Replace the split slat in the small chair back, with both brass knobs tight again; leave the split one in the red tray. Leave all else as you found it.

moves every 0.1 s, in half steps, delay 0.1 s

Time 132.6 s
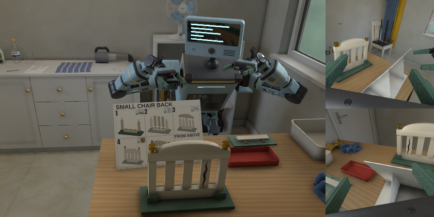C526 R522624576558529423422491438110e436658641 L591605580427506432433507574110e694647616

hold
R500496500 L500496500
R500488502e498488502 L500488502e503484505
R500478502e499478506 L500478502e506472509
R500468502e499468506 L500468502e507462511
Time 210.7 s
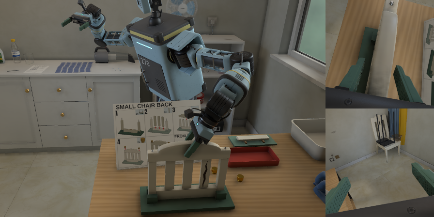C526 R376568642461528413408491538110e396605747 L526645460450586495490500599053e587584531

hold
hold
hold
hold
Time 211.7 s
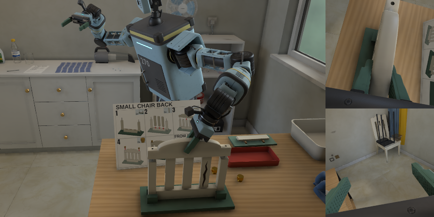C526 R376568642461528413408491538110e396605747 L526641460450587495489500599026e587583532

L485448514
L466464530
L443496548e508500506
L426528560
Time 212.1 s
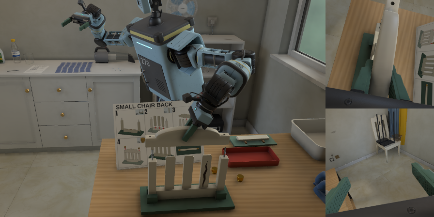C526 R376568642461528413408491538110e396605747 L522631463450586495489500599026e589581533

L418554562500500500500
L423572557
L431586547500500500500
L439594537
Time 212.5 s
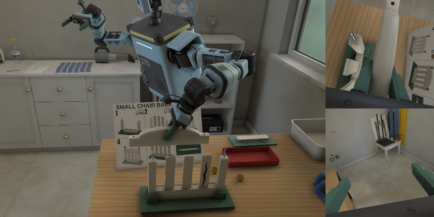C526 R376568642461528413408491538110e396605747 L505641476450587495489500599026e588582532

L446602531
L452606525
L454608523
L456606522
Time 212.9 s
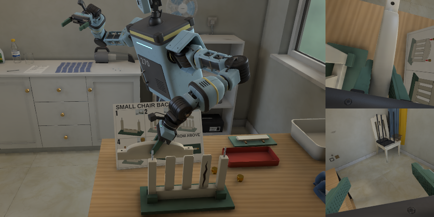C526 R376568642461528413408491538110e396605747 L493663483450587495489500599026e581588526

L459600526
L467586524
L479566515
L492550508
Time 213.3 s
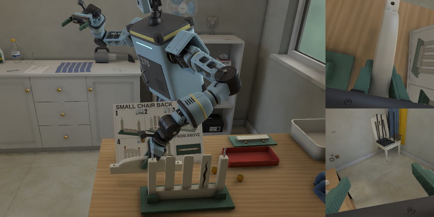C526 R376568642461528413408491538110e396605747 L484685488450587495489500599026e571599521

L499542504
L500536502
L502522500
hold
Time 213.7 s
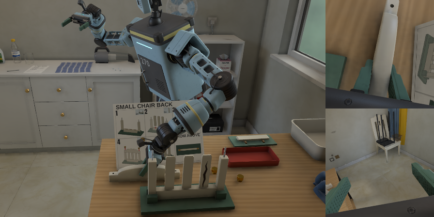C526 R376568642461528413408491538110e396605747 L482694489450587495489500599026e568604520

hold
hold
L500500500500500500524
hold
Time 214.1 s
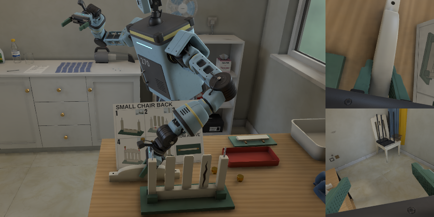C526 R376568642461528413408491538110e396605747 L483695489450587495489500599026e568604520

hold
hold
L500486500
L500462500
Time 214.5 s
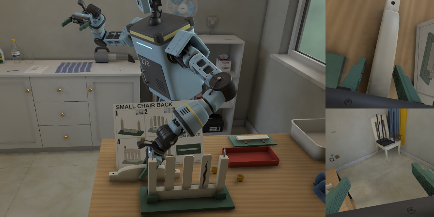C526 R376568642461528413408491538110e396605747 L483695489450587495489500599050e568604520

L505442497498502498503
L516436496493506495500
L543442490479518490500
L581452479459534481500
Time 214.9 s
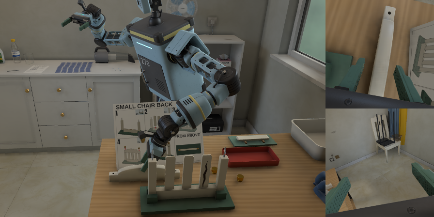C526 R376568642461528413408491538110e396605747 L485683489452587492493505600053e572598521

L603464474446546471500
L603472474444552463500e551450535
L597476476445554457500
L591476475446554451500
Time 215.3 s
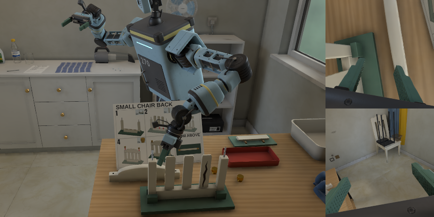C526 R376568642461528412408491538110e396605747 L507675483467590471532540586053e583586528

L587482476451554446500
L582482475454552443500
L584482474459550438500
L586484472464548432500
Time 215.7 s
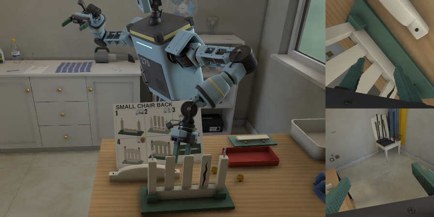C526 R376568642461528413408491538110e396605747 L526671478487584447578542547053e588579533

L587490468468544433500
L581500461474538438500
L563514455483526453500
L530534454493510477500
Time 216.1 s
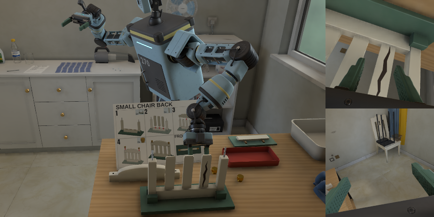C526 R376568642461528413408491538110e396605747 L544670470505572431599505512053e588574534

L511540458
L503532469
L502518481
L502510489
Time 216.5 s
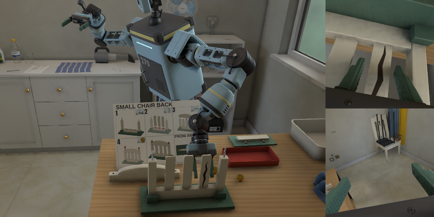C526 R376568642461528413408491538110e396605747 L546678462508571430599500510053e585580530

L501506496500500500469
hold
hold
hold
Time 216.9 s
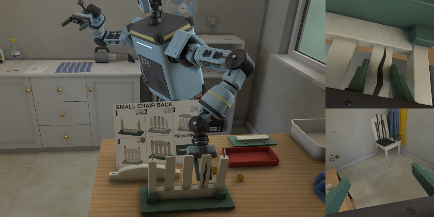C526 R376568642461528413408491538110e396605747 L547679461508570429599500511035e584582530

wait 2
L498476500
L498454500
L498442502502502498500
L500444510503504493500
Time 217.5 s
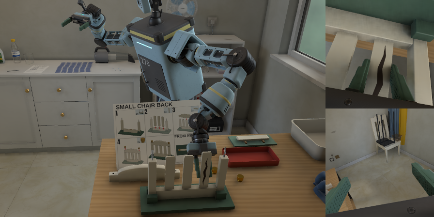C526 R376568642461528413408491538110e396605747 L546674461508570430599499511035e586579531

L510452545510510479500
L525466581519516465500
L549484598529522454500
L574502600535528447500
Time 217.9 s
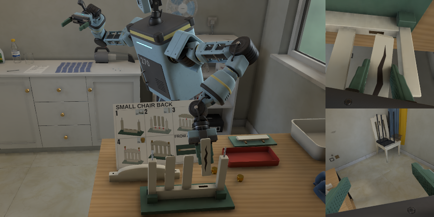C526 R376568642461528413408491538110e396605747 L549664471513574434599484503035e588568536

L593514594540534444500
L602518587547538444500
L607520582555540444500e465454500
L611520579559542445500
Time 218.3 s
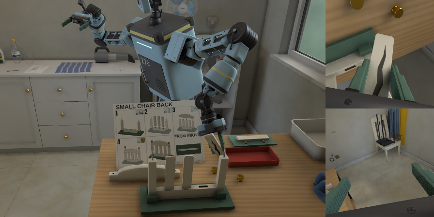C526 R376568642461528413408491538110e396605747 L567665491531582451582451470035e585555540

L612522575563542451500
L612522575566540456500
L612520575567540462500
L607518574567538470500
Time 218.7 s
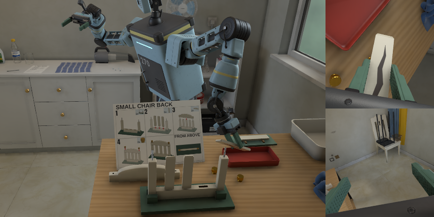C526 R376568642461528413408491538110e396605747 L591670508550583476545452425035e574549535

L604518577564534475500
L595516575557528481500
L578512562542520488500
L556508547529514493500
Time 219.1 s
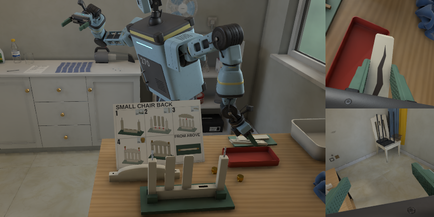C526 R376568642461528413408491538110e396605747 L613675524563578500516487402035e567555528

L529504526516508496500
L508500508
hold
hold
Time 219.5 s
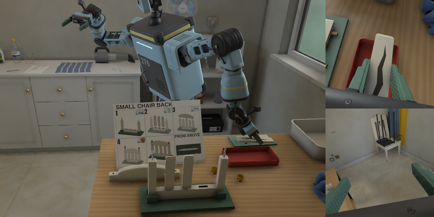C526 R376568642461528413408491538110e396605747 L621676530565576506509500400035e567559526

L496526501
L494552501
L492568502
L494570499498498500500
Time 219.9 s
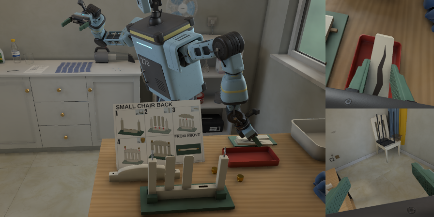C526 R376568642461528413408491538110e396605747 L620681531565576506509500400035e569564525

L496566499
L498558500500500500500
L498546500
L500530500
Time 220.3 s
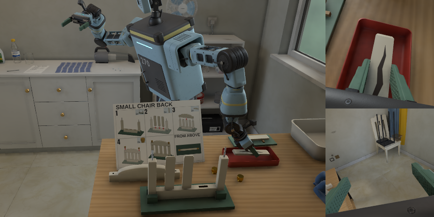C526 R376568642461528413408491538110e396605747 L620696531565576507510500401035e575577524

L500516500
hold
hold
hold
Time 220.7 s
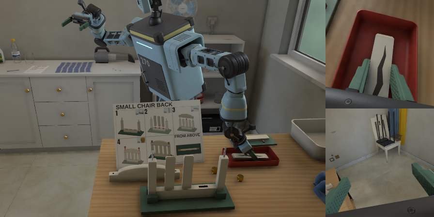C526 R376568642461528413408491538110e396605747 L620700531565576507510500401035e576581524

L500500500500500500515
hold
hold
hold
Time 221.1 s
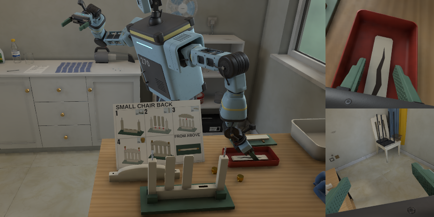C526 R376568642461528413408491538110e396605747 L620700531565576507510500401050e576581524

L500486500
L500464500
L501444504500500500506
L503436512
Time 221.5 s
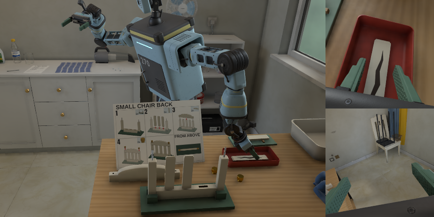C526 R376568642461528413408491538110e396605747 L620695531565576506510500400051e575578524

L514444536500498498500
L529464571501496496500
L538480596501496496500
L543488605501496496500
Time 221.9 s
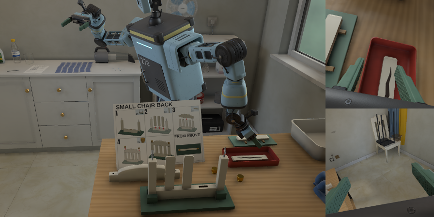C526 R376568642461528413408491538110e396605747 L624684542567574508511500401056e572569525

L541490608501496494500
L539490606501496494500
L536492592
L529494573500498498500
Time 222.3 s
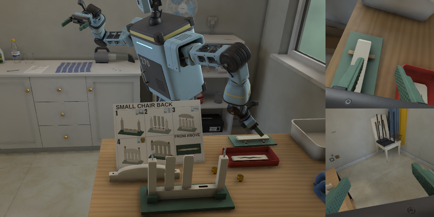C526 R376568642461528413408491538110e396605747 L633682565569571510514500401056e577574526

L519496549
L507498521
hold
L500500500
